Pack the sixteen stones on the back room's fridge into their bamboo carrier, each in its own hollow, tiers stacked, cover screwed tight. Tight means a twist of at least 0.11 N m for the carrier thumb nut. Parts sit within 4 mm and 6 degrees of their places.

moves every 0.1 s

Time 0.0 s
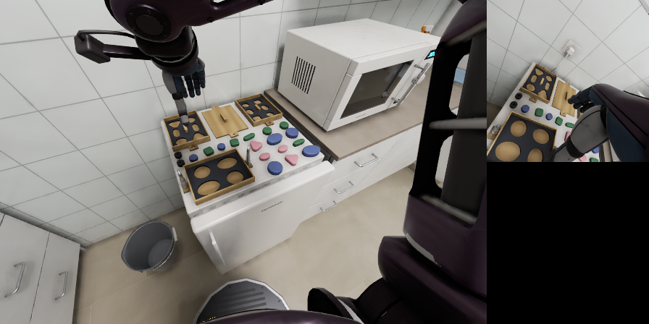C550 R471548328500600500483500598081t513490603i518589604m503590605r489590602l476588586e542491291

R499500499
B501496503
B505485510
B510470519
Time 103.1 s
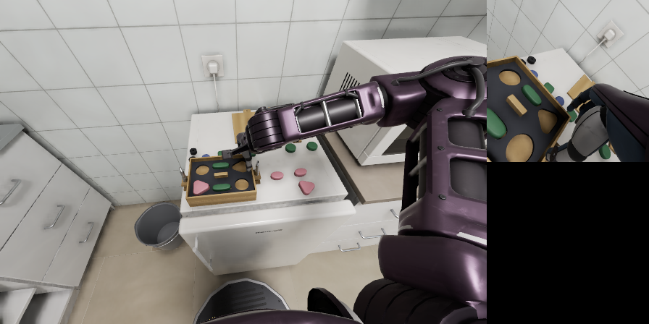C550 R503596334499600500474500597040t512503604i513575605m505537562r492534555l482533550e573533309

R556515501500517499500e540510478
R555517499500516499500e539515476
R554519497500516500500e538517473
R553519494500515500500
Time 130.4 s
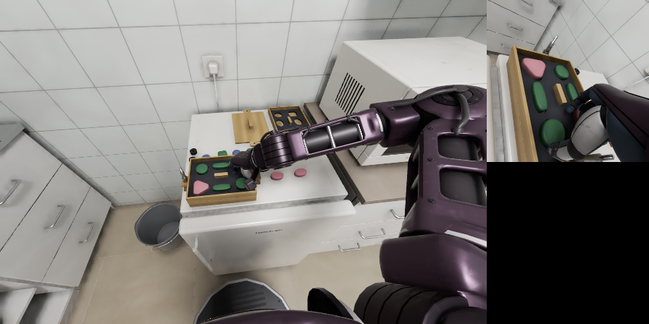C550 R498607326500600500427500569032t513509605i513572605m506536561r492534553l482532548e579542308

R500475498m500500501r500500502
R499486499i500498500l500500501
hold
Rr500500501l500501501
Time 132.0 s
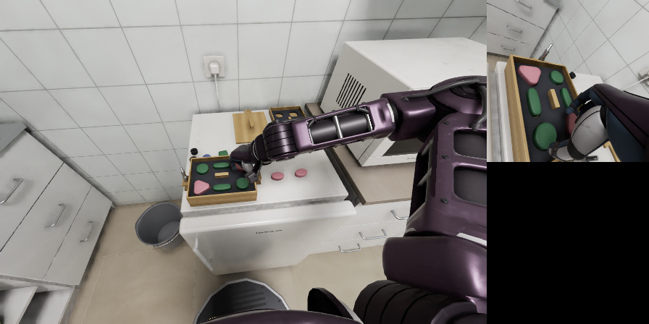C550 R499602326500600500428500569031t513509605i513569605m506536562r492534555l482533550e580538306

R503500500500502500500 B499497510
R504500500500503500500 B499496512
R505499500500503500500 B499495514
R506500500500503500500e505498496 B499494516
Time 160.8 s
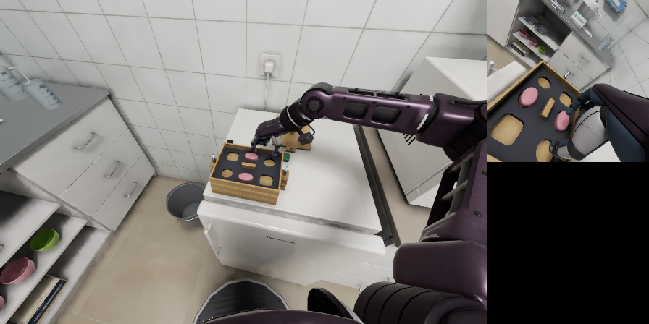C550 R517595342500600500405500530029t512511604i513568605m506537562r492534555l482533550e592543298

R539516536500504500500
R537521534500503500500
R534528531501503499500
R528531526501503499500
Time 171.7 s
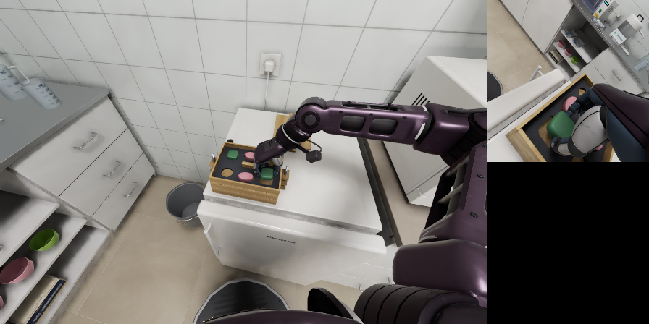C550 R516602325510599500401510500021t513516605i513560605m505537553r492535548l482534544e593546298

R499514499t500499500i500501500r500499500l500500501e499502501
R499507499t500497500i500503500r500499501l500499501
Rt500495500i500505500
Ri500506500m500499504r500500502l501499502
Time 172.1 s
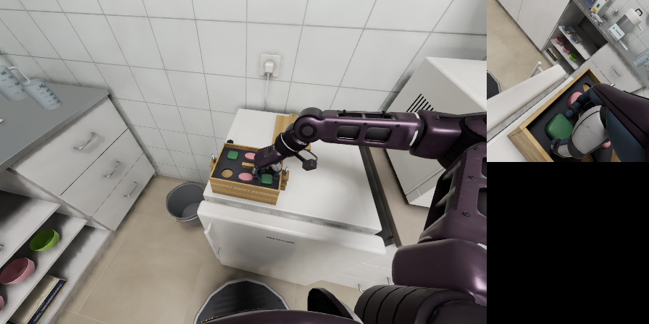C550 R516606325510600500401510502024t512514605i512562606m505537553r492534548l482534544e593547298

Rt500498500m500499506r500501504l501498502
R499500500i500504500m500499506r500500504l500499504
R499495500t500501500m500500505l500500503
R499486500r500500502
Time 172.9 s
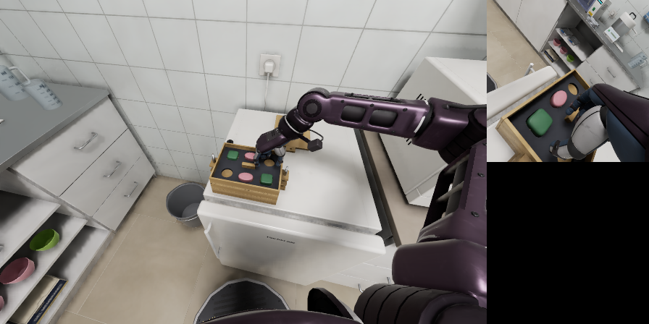C550 R518596334508600500400508501028t512511605i513568606m505536562r492534554l482533550e592544299

R511489549500498502500
R511494550501498503500e481501516
R510504549501498503500
R510515546501499503500
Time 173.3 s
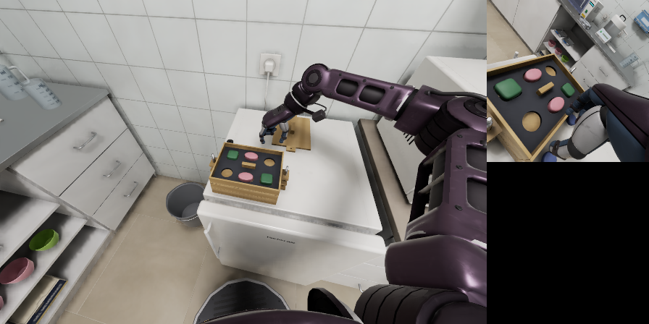C550 R523593353504600500400504499028t512511605i513568606m505536562r492534555l482533550e584545305

R508527538501499503500
R506537526501499502500
R503538513501499501500
R501531504
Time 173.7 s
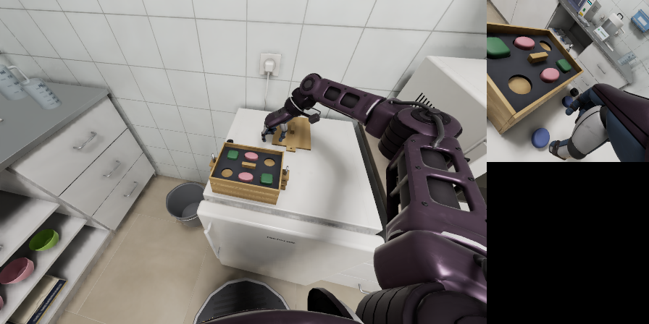C550 R525606365501600499400500497028t512511605i513568606m505536562r492534555l482533550e576554310

R500519499501500500500
R499508498
hold
hold
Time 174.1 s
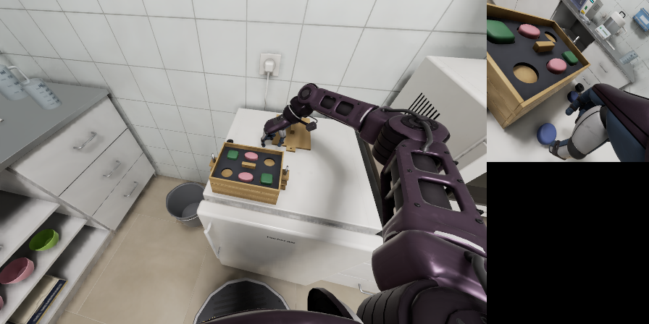C550 R525611365500600500400500497028t512511605i513568606m505536562r492534555l482533550e576557310

hold
R500508499e499501500
R500516499
R499523499
R499524499t500505500i500495500
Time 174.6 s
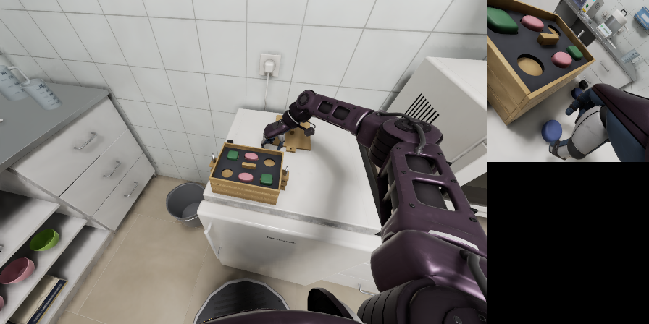C550 R525616365500600500400500497028t512511605i513568606m505536562r492534555l482533550e575559310

R499519499
R500512499t500505500i500495500
Rt500505500i500494500
R499501499t500505500i500494500
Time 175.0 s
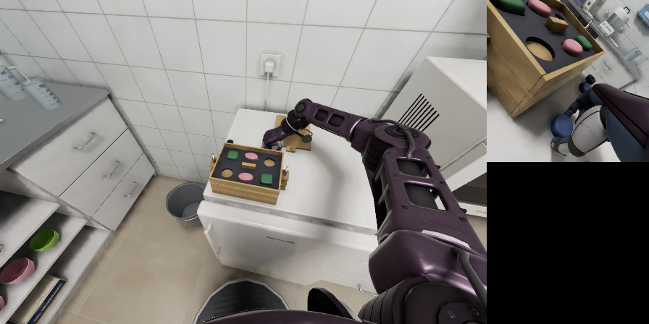C550 R525623365500600500400500497021t513516605i513563606m505536562r492534555l482533550e574563310

Rt500505500i500494500
Rt500503499i500496499
Rt501507498i501492498m500500499r500500499l500500499
Rt501512497i502488497m500500497r500500497l501500498
Rt501513497i502488497
R499492498500499500500i502487497m500500497l501501498
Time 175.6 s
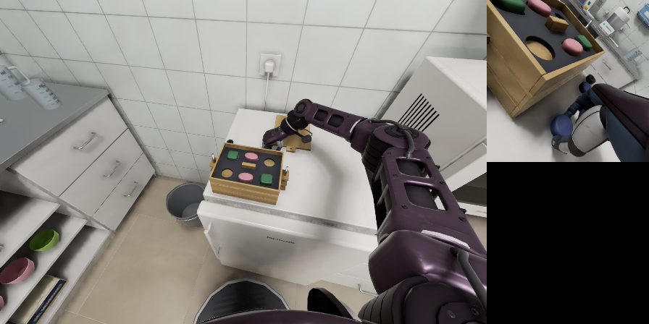C550 R525624365500600500400500497016t513519604i513559605m505536560r492534553l482533549e573563310

R499481498500498500500i501487497m500500497r500500498l501500498
R499466496500496500500r499500498
R498454493500491500500m500500497r499500498l500500498e505477499
R497447486500487500500e506472499
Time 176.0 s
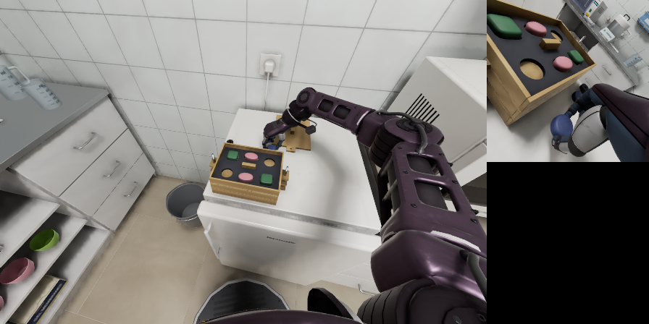C550 R525612364500600500400500490016t513519604i513559605m505536556r492534551l483533546e575557310

R494448478500484500500m500500497r500500498l500500498e508474496
R492460467500484500500e512481494
R490480456499484500500e518490488
R490499456499487500500m500501499r500501498l500501499e517499489
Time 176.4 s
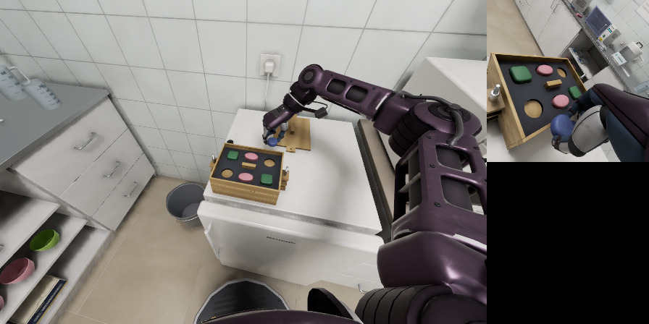C550 R523597352500600501405501469016t513519604i512559605m505536554r492534549l482533545e580549308

R492508465499491500500e514503490
R495509479
R497506490
Rm500501500r500501499l500501499
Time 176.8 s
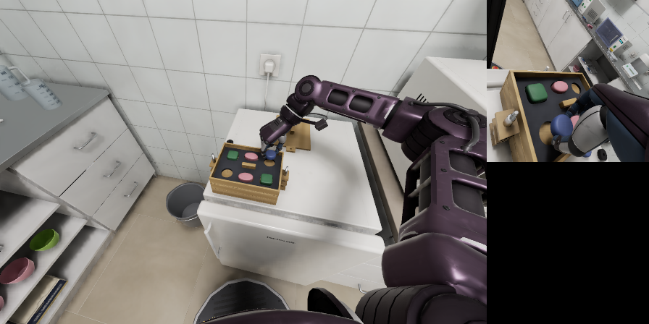C550 R521599343500600500408501462017t513519604i512559605m505537553r492535548l482534544e584550305

hold
hold
R499509499500499500500
R500518499t500510498i501491498
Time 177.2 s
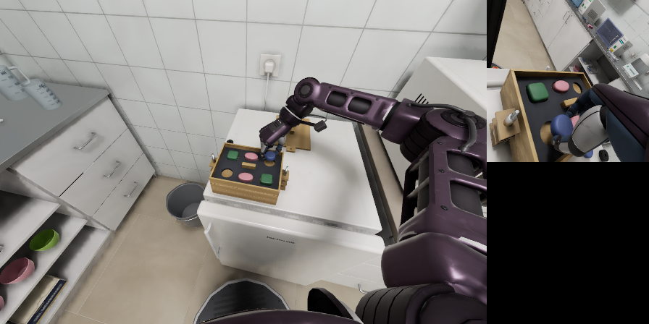C550 R520602343500600500408500461017t513519604i512559605m505538553r492536547l482535543e584550305

R500520499t500503500i500497500
R499514499t500499500i500501500
R499507499t500497500i500503500
Rt500495500i500504500
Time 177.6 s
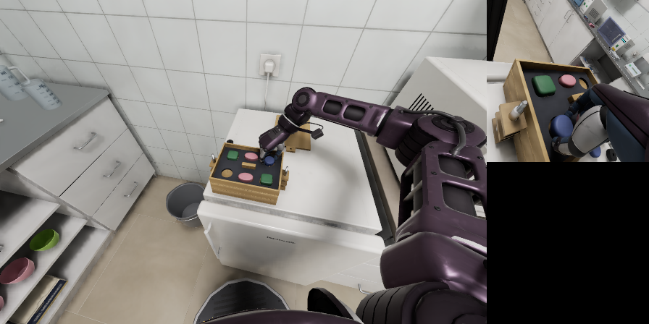C550 R521607343500600500408500461021t512516604i512560605m505538553r492536547l482535543e583554305

Ri500504500
Rt500499500
Ri500504500
R499495499
R499485499i500504500
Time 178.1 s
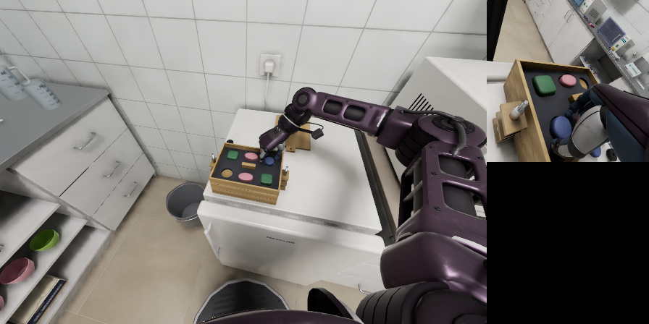C550 R521606343500600500408500461024t512514604i512564605m505538553r492536547l482535543e583553305

R493474505500501500500t500497500i500505500m500499504r500498502l500500502
R484468515500503500500i500503500m500500505r500498505l500499503
R473473526500505500500m500500505r500499505l501497504e471486518
R465484535500506500500m500500505r500500503l501499504e460491522
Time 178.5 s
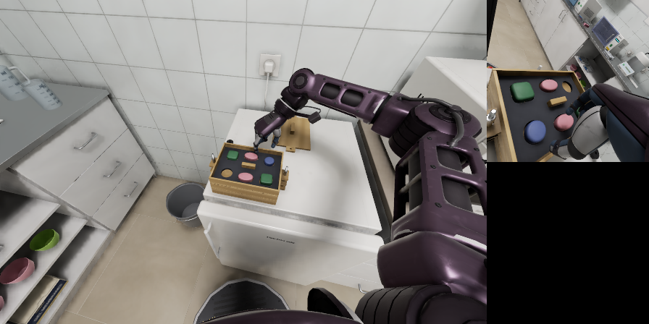C550 R515596349500600500406500465029t512512604i512568605m505538557r492534551l482534546e578549309

R463499538500507500500m500499504r500500502l500500503e454500522
R463512537501508500500m500499503r500500502l500500502e452509520
R467525533501507500500e453513515
R472534527501507500500m500500501r500500502l500500501e456520511
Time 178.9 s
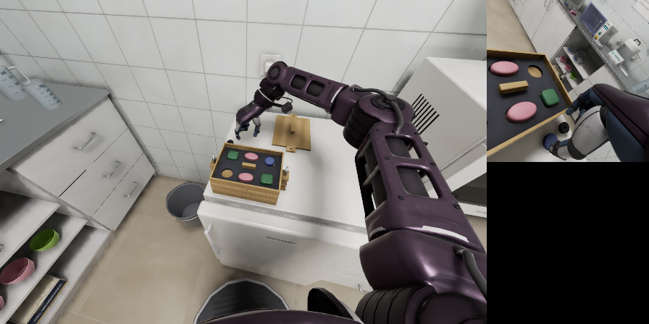C550 R501599363500600499404500474028t512511604i512568605m505537562r492534554l482533549e558551317

R481536518501505500500r500500502e467521506
R490532509501504500500
R497521504
R499509500
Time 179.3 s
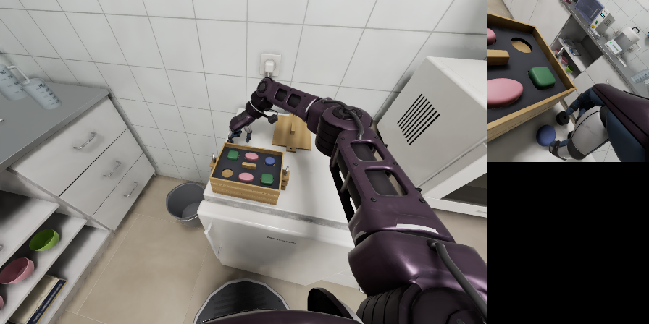C550 R496611368500600499402500479028t512511604i512568605m505537562r492534555l482533550e549558319

hold
hold
hold
R500508499
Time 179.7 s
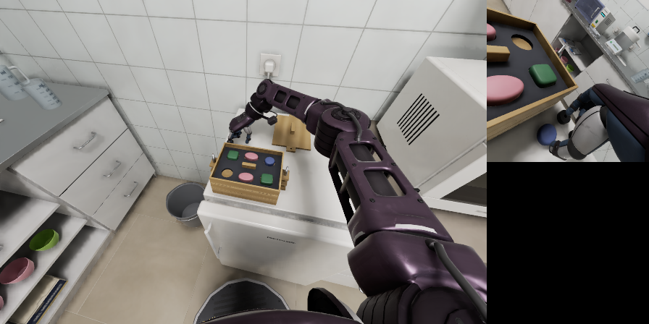C550 R496612369500600500402500479028t512511604i512568605m505537562r492534555l482533550e549558319

R500517499
R499523499
R499523499t500505500i500495500
R499518499
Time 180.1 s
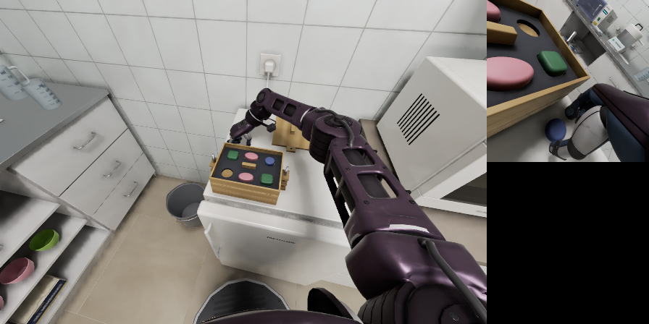C550 R496620369500600500402500479027t512512605i512567605m505537562r492534555l482533550e546563318

R499512499t500505500i500495500
R499505499t500504500i500494500
Rt500504500i500494500
Rt500504500i500494500
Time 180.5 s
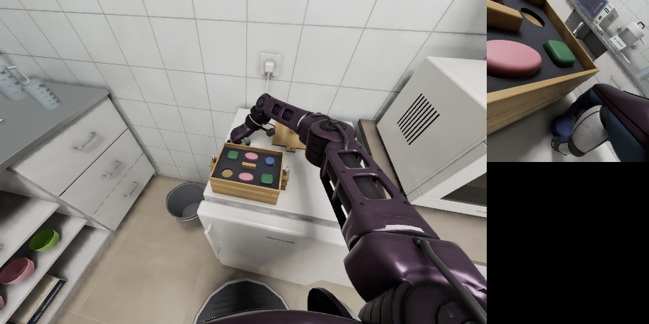C550 R496623369500600500402500479019t512517605i512561606m505537562r492534555l482533550e545565318

Rt500501500i500497500
Rt501505499i501493499m500500499r500500499
Rt501510498i502489497m500500497r500500497l501500498
Rt501512497i502487496
R499495499t501512497m500500497
R499485499t501514497i501488497m500500497r500500498l500500498
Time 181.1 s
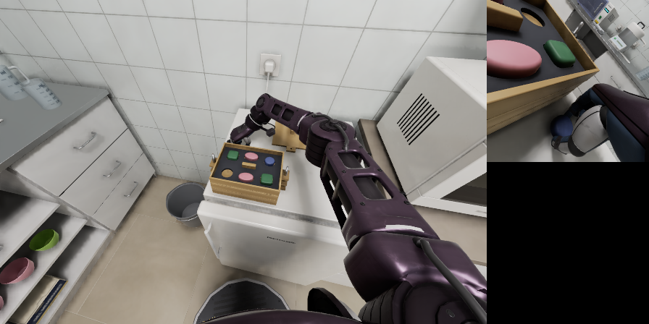C550 R496623369500600500402500479017t513518604i513558605m505537559r492534553l482533548e545565318

R499472499r500500498
R500460499m500500497r500500498l500500498
R499453495e513472502
R497451490i502487497m500500498r500500498l500501498e516469500
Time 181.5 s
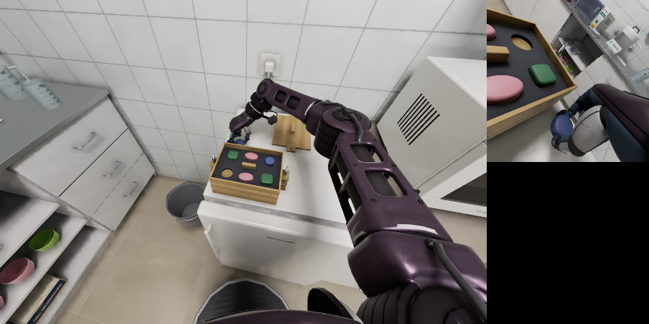C550 R496609368500600500402500479017t513519604i512559605m505537556r492534551l482533546e550557319

R494460479m500500498r500500498
R490473464
R488487452m500501498r500501498l500501498
R487494448500499500500e528488491
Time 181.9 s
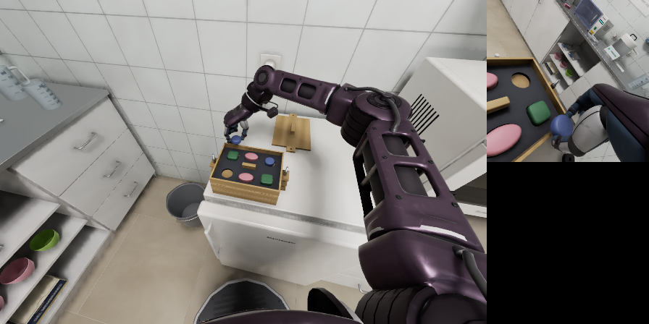C550 R493598356500600500402500479017t513519604i512559605m505537553r492534549l482534544e561549316

R486499448
R485502449
R487505456r499501500
R491506468
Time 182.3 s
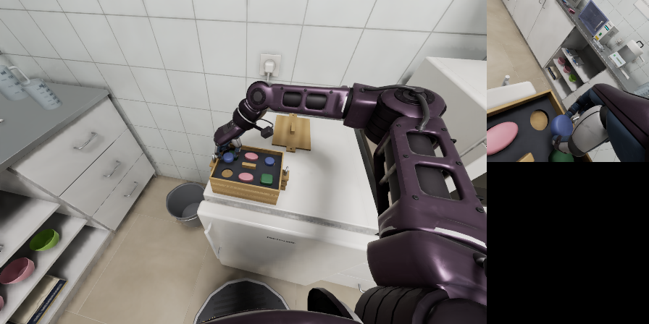C550 R488598337500600501402500479017t513519604i512559605m505538553r492535547l482535543e568545314

R495505481
R497503491
hold
hold
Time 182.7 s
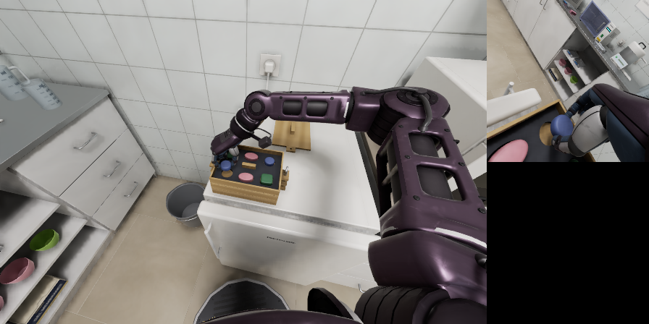C550 R487599332500600500402500479017t513519604i512559605m505538553r491535547l482535543e569546314

hold
R500509499
R500518499t500510498i501490498r500501499e499508501
R500519499t500503500i500497500r500501500e499507501
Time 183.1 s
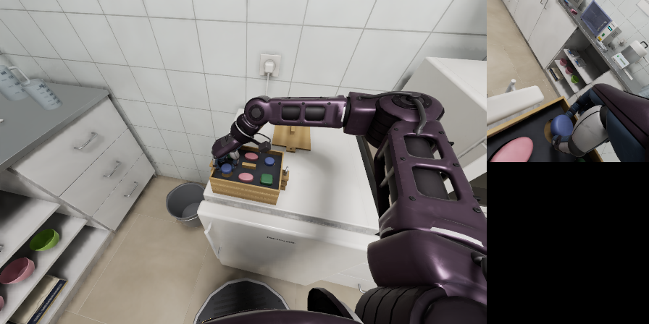C550 R487604332500600500402500478017t513519604i512559605m505538553r491536547l482535543e568548314

R499514499t500499500i500501500r500499500e498505501
R499508499t500497500i500503500r500499500
Rt500496500i500504500
Ri500504500
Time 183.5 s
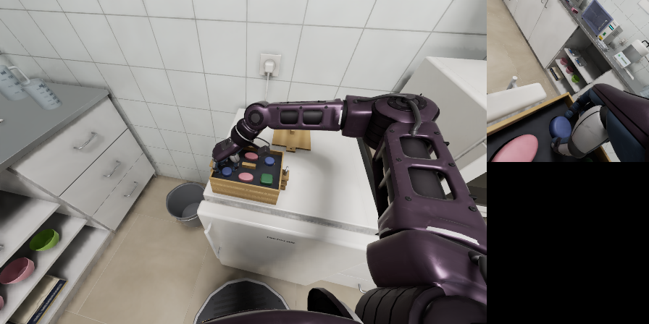C550 R487607332500600500402500478022t512515605i512562605m505538553r491535547l482535543e568549314

hold
Ri500502500
R500495499
R500486499
R503475497500503500500t500492500i500509500m500499504r500500503l500499501
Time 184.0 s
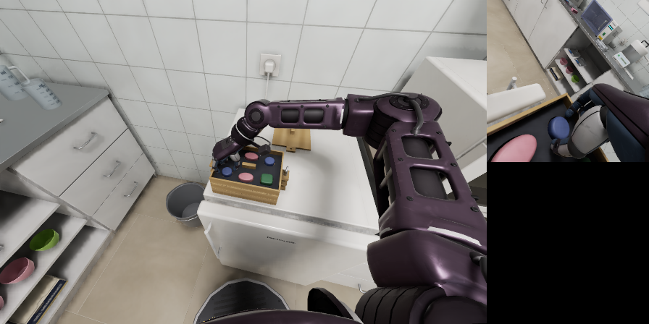C550 R487606332500600500402500479025t512514605i512564605m505538553r491535547l482535543e568548314

R510466495500510500500m500498506r500499503l500498505
R521472491500517500500m500499507r500499506l500499503
R531490488500521500500m500500505l500499502e535482478
R531506488500519500500m500501504l501500501e534492478
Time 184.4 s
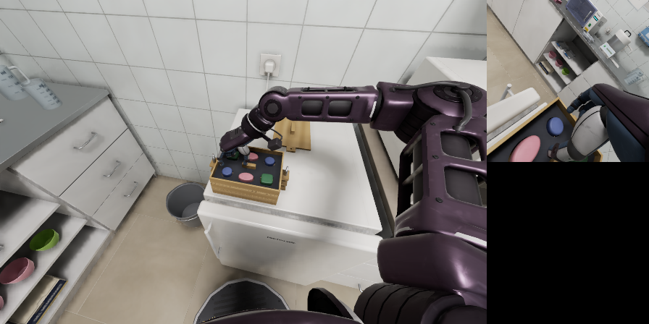C550 R493595330500600500400500495035t512506605i512573605m505536559r492534552l481533546e579540308

R523511491499513500500r500500502e524499484
R513510494499506500500r500500502l500500501
Rl500500501
R500502498500501499500l500500501
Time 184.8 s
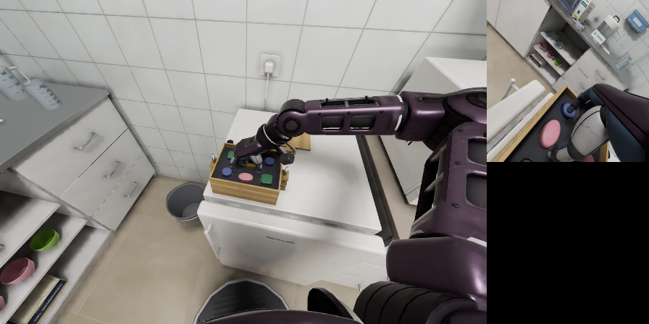C550 R501599327499600500401499511037t512506605i512573605m505537562r492534555l482533547e585541304

Rl500500501
Rl500500501
R499501500l500500501
R500509500500501500500l500500501
